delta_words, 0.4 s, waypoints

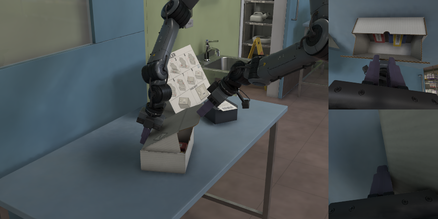R -94 666 1360, -33 94 7, 92 34 -19, 0. L 128 525 1300, -60 75 28, -43 0 -91, 20. Base. Camera 1574, -1 37 93, 100 2 0

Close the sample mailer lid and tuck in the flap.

R right 2 down 1 near 1 tipaway 0 open 1 L left 4 down 45 tipaway 4 ccw 4 tipleft 10 open 1 B500500500
